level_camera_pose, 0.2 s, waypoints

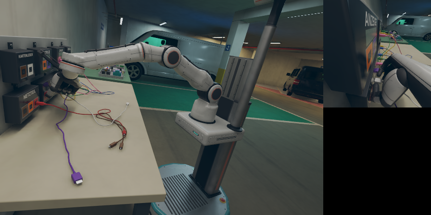R -491 301 815, -55 84 5, -7 -10 99, 13, tips 24 42 154, 25 91 157, 9 62 105, -14 57 93, -30 55 84. Base. Camera 1210, 6 31 95, 98 -18 0
R377575454445584505493490599013t500500500i500500500m500500500r500500500l500500500 B500500500

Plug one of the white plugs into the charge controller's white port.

R378575454445583505493490599012t505500500i499499500m500501500
